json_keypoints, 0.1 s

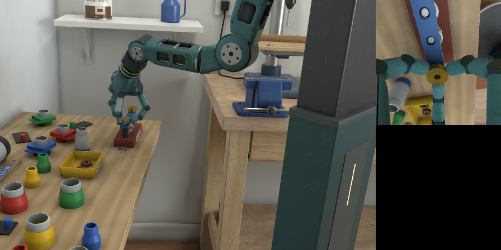R 468 115 72, 0 0 -100, -100 -2 0, 25, tips 0 -23 136, 17 10 136, -18 10 136. Base. Camera -500 880 501, 65 -69 -33, -72 -70 6
{"arm": {"points": [467.6, 114.9, 191.9, 490.6, 115.6, 71.9, 445.2, 114.5, 71.8], "thumb": [0.0, -22.6, 135.9], "index": [17.5, 10.1, 135.8], "middle": [-17.6, 10.2, 136.1]}, "base": [0.0, 0.0, 0.000]}

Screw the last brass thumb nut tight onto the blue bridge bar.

{"arm": {"points": [467.7, 114.9, 191.8, 483.2, 114.1, 71.9, 452.8, 116.0, 71.8], "thumb": [0.0, -18.2, 133.7], "index": [12.1, 6.9, 132.1], "middle": [-10.9, 6.1, 132.0]}, "base": [0.1, 0.0, 0.000]}
